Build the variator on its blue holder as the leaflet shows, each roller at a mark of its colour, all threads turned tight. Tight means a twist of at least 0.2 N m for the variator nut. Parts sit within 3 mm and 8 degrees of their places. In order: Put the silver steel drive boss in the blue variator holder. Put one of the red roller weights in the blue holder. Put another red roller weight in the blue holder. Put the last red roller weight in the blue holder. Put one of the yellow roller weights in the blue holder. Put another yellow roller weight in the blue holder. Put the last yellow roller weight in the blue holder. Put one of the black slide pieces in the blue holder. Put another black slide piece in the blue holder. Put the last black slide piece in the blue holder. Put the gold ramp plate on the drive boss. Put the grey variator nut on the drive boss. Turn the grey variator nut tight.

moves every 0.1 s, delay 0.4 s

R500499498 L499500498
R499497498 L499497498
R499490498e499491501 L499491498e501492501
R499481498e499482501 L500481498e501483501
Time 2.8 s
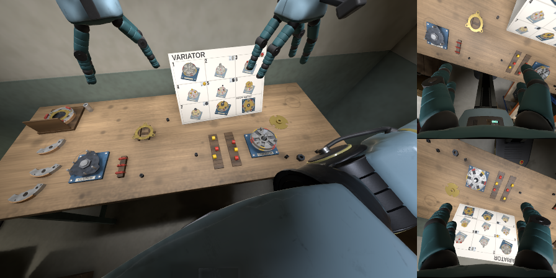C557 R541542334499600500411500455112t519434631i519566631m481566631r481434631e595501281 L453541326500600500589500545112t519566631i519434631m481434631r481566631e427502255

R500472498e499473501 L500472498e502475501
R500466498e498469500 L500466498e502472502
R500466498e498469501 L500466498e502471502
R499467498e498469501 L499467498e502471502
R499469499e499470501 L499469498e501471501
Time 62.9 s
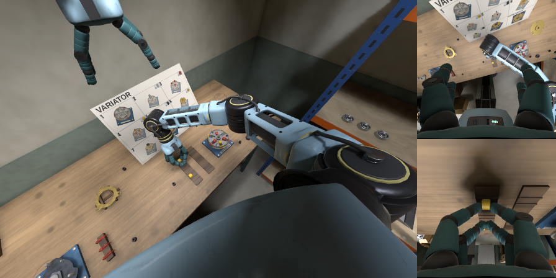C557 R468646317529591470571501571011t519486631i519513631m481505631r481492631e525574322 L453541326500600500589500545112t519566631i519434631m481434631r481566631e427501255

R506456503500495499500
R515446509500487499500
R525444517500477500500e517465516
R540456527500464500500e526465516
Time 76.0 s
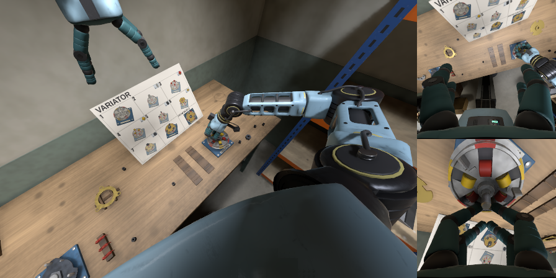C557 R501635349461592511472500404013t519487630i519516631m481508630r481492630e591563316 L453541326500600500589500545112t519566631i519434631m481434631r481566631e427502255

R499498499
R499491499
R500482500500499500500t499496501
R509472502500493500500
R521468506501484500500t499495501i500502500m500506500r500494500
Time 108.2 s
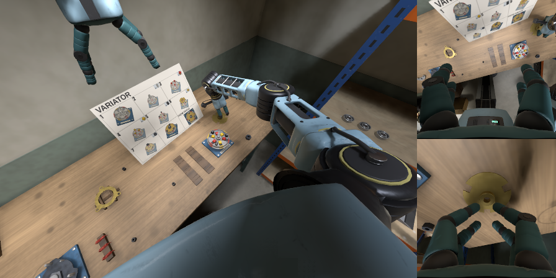C557 R520645391532595508476500597019t518482631i519518631m481518631r481482631e547570328 L453541326500600500589500545112t519566631i519434631m481434631r481566631e427501255

Rt500499500i500499500m500495500r500505500
Ri500500499m500495500r500505500
Rt500502499i500497499m500499500r500501500
Rt500510496i500486494m500489494r500511494
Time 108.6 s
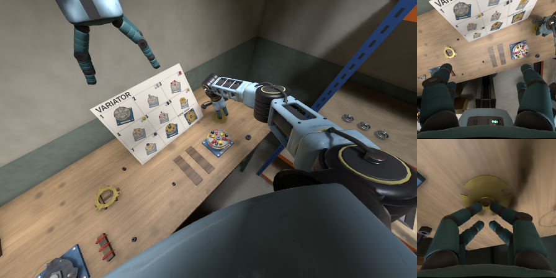C557 R520647392531595508475500597012t518485631i519513632m481512631r481489631e546571328 L453541326500600500589500545112t519566631i519434631m481434631r481566631e427501255

Rt500518493i500474488m500478487r500521487
Rt500523489i500467481m500472481r500528481
hold
hold
R500496498
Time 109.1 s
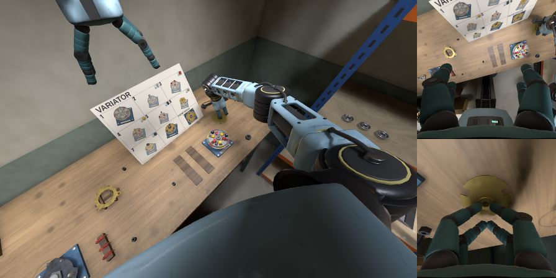C557 R520647392531595508476499597012t518485631i519513631m481506630r481495630e545571328 L453541326500600500589500545112t519566631i519434631m481434631r481566631e427502255

R500488498
R500476494
R499463487t500517493i500474487m500481489r500519489
R498451476t500511496i500482493m500489495r500511495
R497444465t500513495i500479491m500486493r500514493
R496446455t500515493i500476488m500483490r500517490
R495453446t500517492i500473485m500480488r500520488
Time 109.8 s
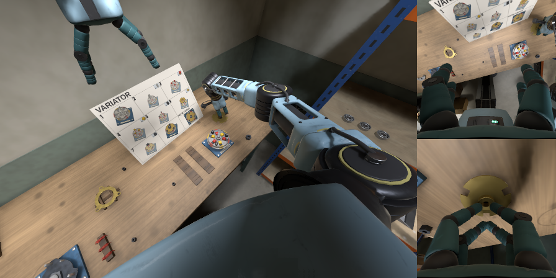C557 R520645391531595508475500597011t518486631i519513632m481505630r481495630e547569328 L453541326500600500589500545112t519566631i519434631m481434631r481566631e427501255

R494467437t500519491i500470483m500477486r500523486
R493479431t500521490i500467481m500475484r500525484
R493486428t500522489i500466479m500474482r500526482
R493489430
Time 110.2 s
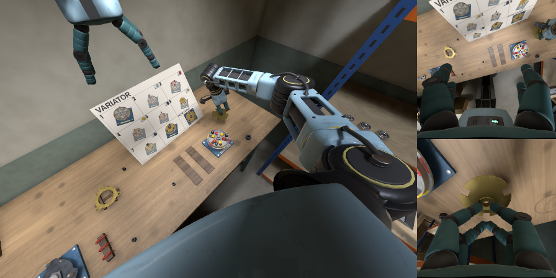C557 R519630383531595509475499597011t518486631i519514632m481505630r481495630e559563329 L453541326500600500589500545112t519566631i519434631m481434631r481566631e427501255

R494493440
R496499453
R497505470
R499509484
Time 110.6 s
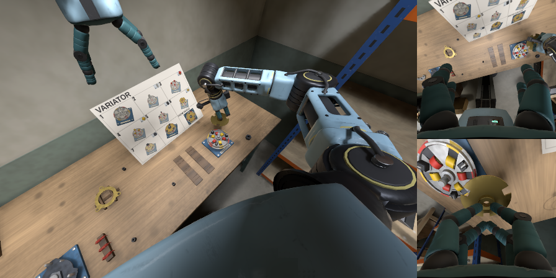C557 R517622364531595509475499597011t518486631i519514632m481505630r481495630e569561328 L453541326500600500589500545112t519566631i519434631m481434631r481566631e427501255

R499507492
hold
hold
hold
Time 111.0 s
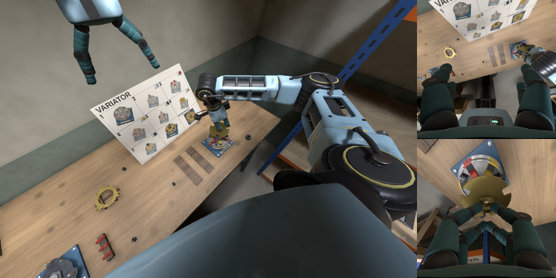C557 R515621348531595509475499597011t518486631i519514632m481505630r481495630e572562327 L453541326500600500589500545112t519566631i519434631m481434631r481566631e427502255

hold
R500499499
hold
hold
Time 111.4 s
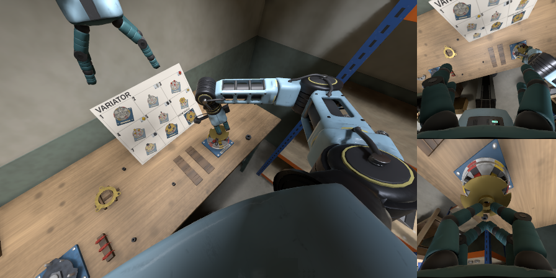C557 R515623347532595508475500597011t518486631i519514632m481505630r481495630e572562326 L453541326500600500589500545112t519566631i519434631m481434631r481566631e427501255

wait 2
R499500498
R498501498
R498503498
R499504498
R499505498
R500506498
R500507498
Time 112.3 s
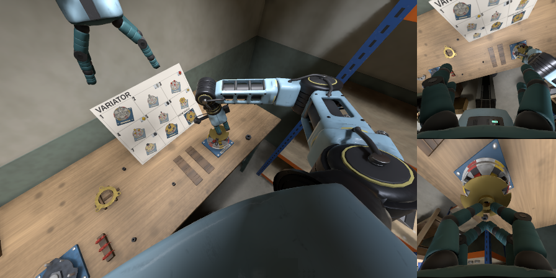C557 R515623347532595508475500597011t518486631i519514632m481505630r481495630e572562326 L453541326500600500589500545112t519566631i519434631m481434631r481566631e427501255

R500507498
R499507499
R499507499
R499507499
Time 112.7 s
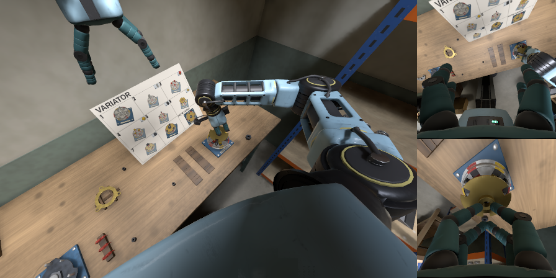C557 R515626347532595508475500597011t518486631i519514632m481505630r481495630e572563326 L453541326500600500589500545112t519566631i519434631m481434631r481566631e427501255

R499507498
R499507498
R500507499
R500506499
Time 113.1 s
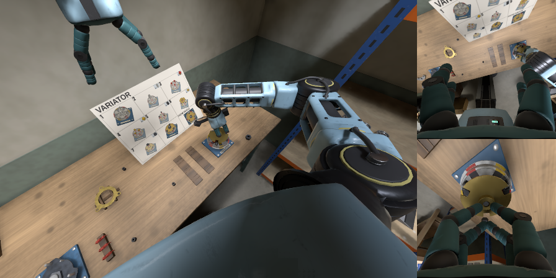C557 R515628347532595508475500597011t518486631i519514632m481505630r481495630e572564326 L453541326500600500589500545112t519566631i519434631m481434631r481566631e427501255

hold
hold
hold
hold
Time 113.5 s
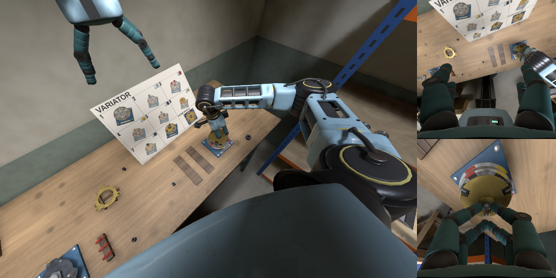C557 R515630347532595508475500597011t518486631i519514632m481505630r481495630e571565326 L453541326500600500589500545112t519566631i519434631m481434631r481566631e427501255

Rt501521489i500467479m500475483r500525483
Rt501515493i500476487m500484490r500516490
Rt500503498i500493495m500501498r500499498
R499498499t500496500i500504498m500512501r500487501
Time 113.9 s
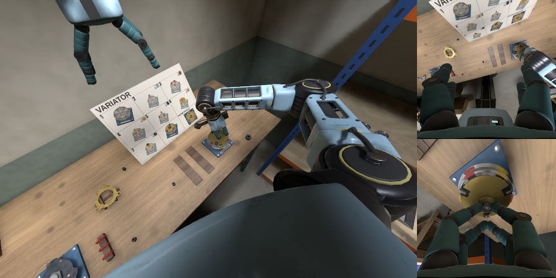C557 R515631347532595508475500597011t518486631i519514632m481505630r481495630e571565326 L453541326500600500589500545112t519566631i519434631m481434631r481566631e427502255

Rt500495500i500505499m500513502r500487502
Rt500495501i500506500
Rt500498501i500504501m500506501
R500499498
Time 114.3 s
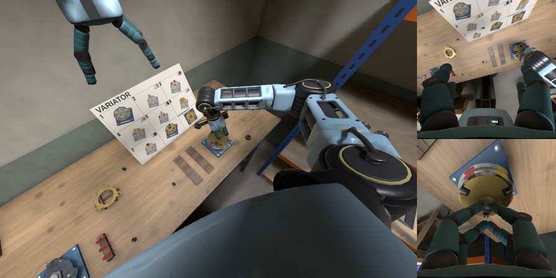C557 R515632347532595508475500597012t519486631i519514631m481507629r481494629e571565326 L453541326500600500589500545112t519566631i519434631m481434631r481566631e427501255

R500498498
R500492498
R501485499500501500500i500499500
R511485501500505502500
R525491503499509504500t500495500i500505500m500505500r500494500
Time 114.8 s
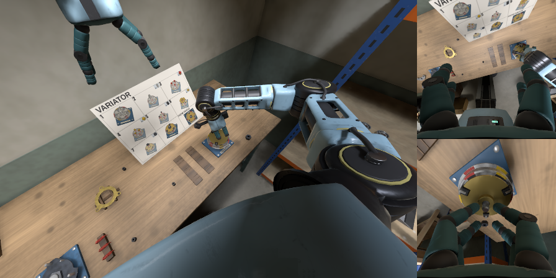C557 R515631347531595508475500597022t519481632i519519631m481518631r481482631e571565326 L453541326500600500589500545112t519566631i519434631m481434631r481566631e427501255

R542503505499515507500t500493500i500507500m500507500r500492500
R556513506499519509500i500507500m500507500
R565518507499523511500
R570518508500524511500
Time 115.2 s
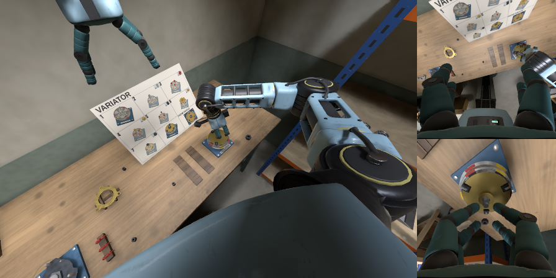C557 R516628347531595508477500597021t519481632i519519631m481519631r481482631e572564326 L453541326500600500589500545112t519566631i519434631m481434631r481566631e427502255

R571515508501525511500
R568511508502524511500
R557510506502520509500
R544512504502515507500
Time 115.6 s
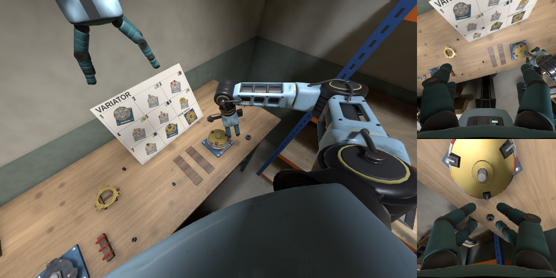C557 R530631349524597502494500600034t519475632i519525631m481525631r481475631e587562320 L453541326500600500589500545112t519566631i519434631m481434631r481566631e427501255

R527513502501509504500
R514513501
hold
R501505499
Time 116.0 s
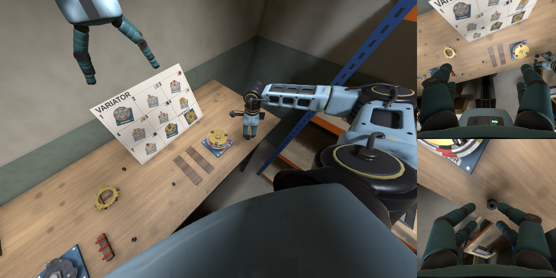C557 R550635352512599498519500598035t519474632i519526631m481526631r481474631e601557308 L452541326500600500589500545112t519566631i519434631m481434631r481566631e427502255

hold
hold
hold
hold
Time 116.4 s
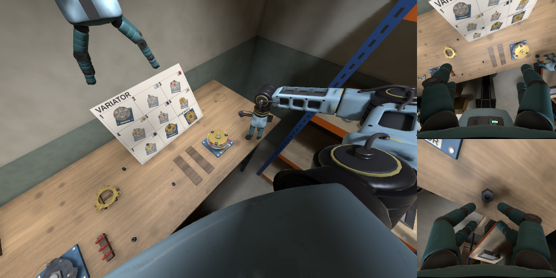C557 R557639353508600498527500596035t519474632i519526631m481526631r481474631e604556305 L452541326500600500589500545112t519566631i519434631m481434631r481566631e427502255

hold
R498509500500501500500
R497519500t500506500i500495500m500495500r500505500
R497525500
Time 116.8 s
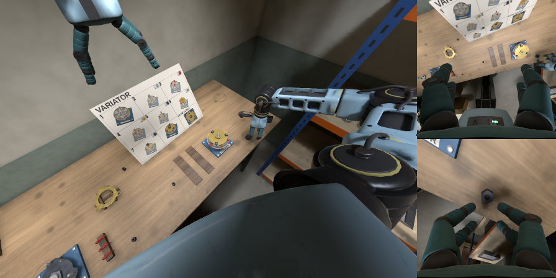C557 R557640353508600498527500596035t519474632i519526631m481526631r481474631e604556305 L452541326500600500589500545112t519566631i519434631m481434631r481566631e427502255

R498525500t500506500i500495500m500495500r500505500
R499519499t500507500i500495500m500495500r500505500
R499512499t500506500i500495500m500495500r500505500
Rt500501499i500495500m500495500r500505500
Ri500499499m500495500r500505500
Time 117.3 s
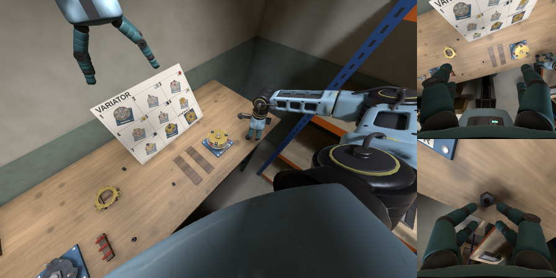C557 R557645353508600497528500596027t519479632i519522631m481523631r481477631e602558307 L452541326500600500589500545112t519566631i519434631m481434631r481566631e427502255

R500501499m500495500r500505500
Ri500499499m500495500r500505500
Rm500495500r500505500
Ri500499500m500495500r500505500
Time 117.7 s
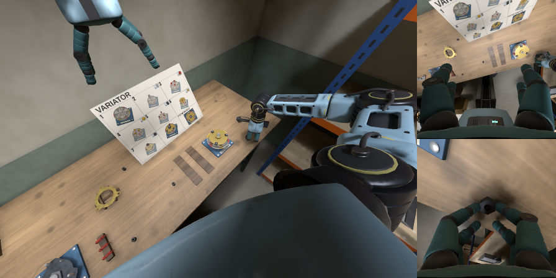C557 R556649353508600497528500596023t519483632i519521632m481518631r481482631e601559307 L452541326500600500589500545112t519566631i519434631m481434631r481566631e427502255

Rt500500501m500495500r500505500
Rm500495500r500505500
Ri500499500m500495500r500505500
Rt500504498i500495498m500497498r500504498
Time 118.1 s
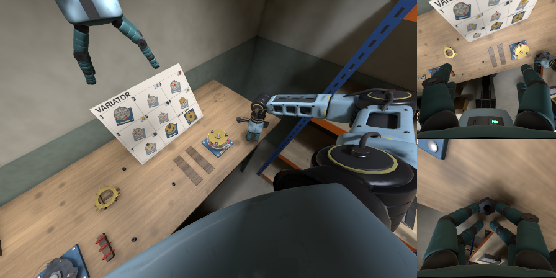C557 R556650353508600498528500596024t519482631i519521631m481512631r481488631e601559307 L452541326500600500589500545112t519566631i519434631m481434631r481566631e427502255

Rt500508497i500489497m500492496r500509496
Rt500512495i500483494m500486492r500514492
Ri500483494m500486492r500514492
Rt500511496i500483494m500486493
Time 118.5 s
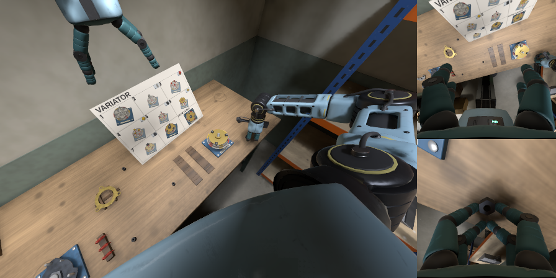C557 R556650353508600498528500596024t519481632i519522631m481507631r481493631e601559307 L452541326500600500589500545112t519566631i519434631m481434631r481566631e427502255

hold
hold
R499495499
R498489499
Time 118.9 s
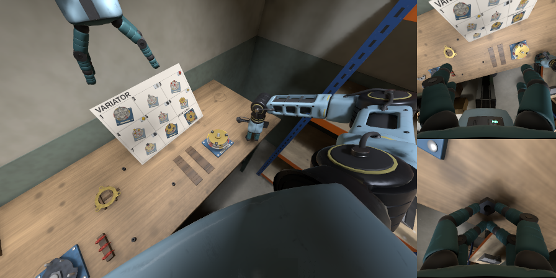C557 R556650353508600498528500596021t519483630i519520631m481506630r481495630e601559307 L452541326500600500589500545112t519566631i519434631m481434631r481566631e427502255

R492476498501494500500
R483464497501486500500
R468454495500473500500
R452451494500462500500
R439460493499451499500e478502523
R431471492500444499500
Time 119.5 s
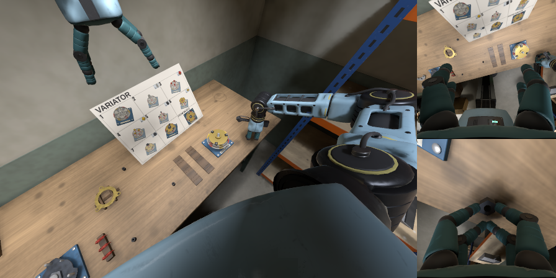C557 R555646353508600498525500597021t519483630i519520631m481506630r481495630e602558307 L452541326500600500589500545112t519566631i519434631m481434631r481566631e427502255

R428477492500440499500
R428477492500440500500
R437479493500448500500
R449484493499458500500
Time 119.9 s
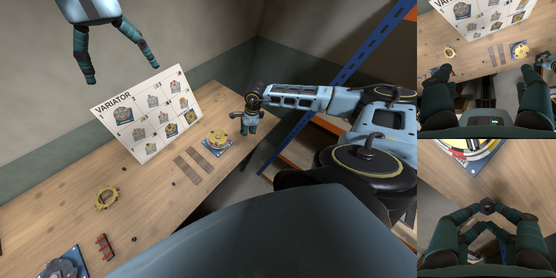C557 R544634352508600501493499600021t519483630i519520631m481506630r481495630e600558309 L452541326500600500589500545112t519566631i519434631m481434631r481566631e426502255

R467493495500472500500
R482501496
R493504498
R498504498500498501500
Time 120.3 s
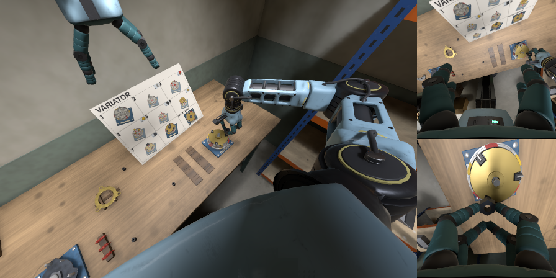C557 R520626350507600506432500573021t519483630i519520631m481506630r481495630e586560320 L453541326500600500589500545112t519566631i519434631m481434631r481566631e427501255

hold
hold
hold
hold
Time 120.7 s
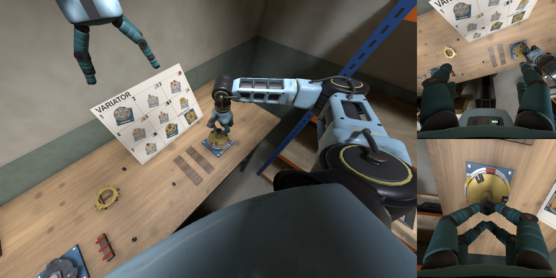C557 R514626349506600507420500560021t519483630i519520631m481506630r481495630e584561322 L453541326500600500589500545112t519566631i519434631m481434631r481566631e427501255

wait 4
R500500498
R500502498
R500504498
R500505499
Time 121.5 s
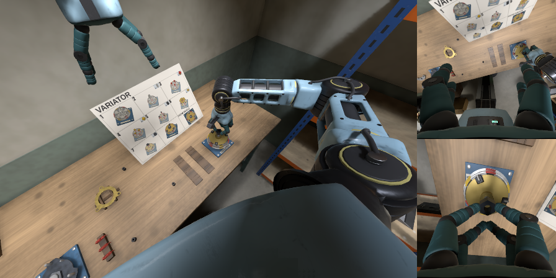C557 R514627349505600507420500559021t519483630i519520631m481506630r481495630e584561321 L453541326500600500589500545112t519566631i519434631m481434631r481566631e427502255

R500506499
R500507499
R500507498
R500506498
hold
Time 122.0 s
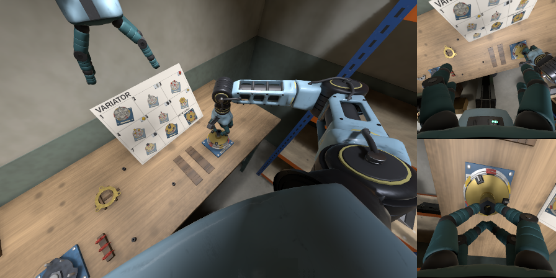C557 R514628349505600507420500559021t519483630i519520631m481506630r481495630e584562321 L453541326500600500589500545112t519566631i519434631m481434631r481566631e427502255

hold
hold
R501500497500524500500i500481493m500485492r500515492
R503499495500548499500t500512496i500480492m500484491r500516491
